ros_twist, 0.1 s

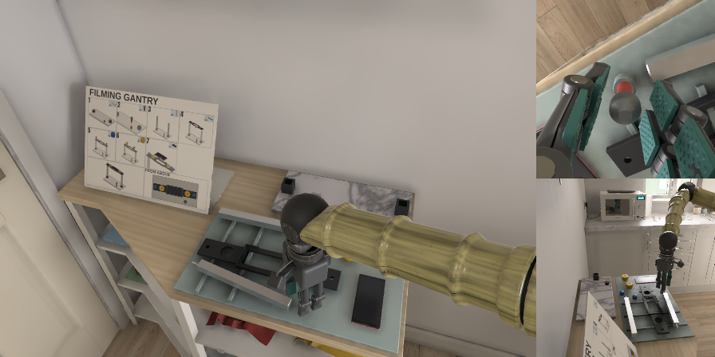R 612 -70 65, 0 1 -100, 51 86 1, 40. Camera 232 -277 765, 61 44 -66, 56 -83 -5

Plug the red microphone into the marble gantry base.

twist: {linear: {x: 0.002, y: -0.003, z: 0.002}, angular: {x: -0.02, y: -0.03, z: 0.00}}
gripper: {position: 0.000}
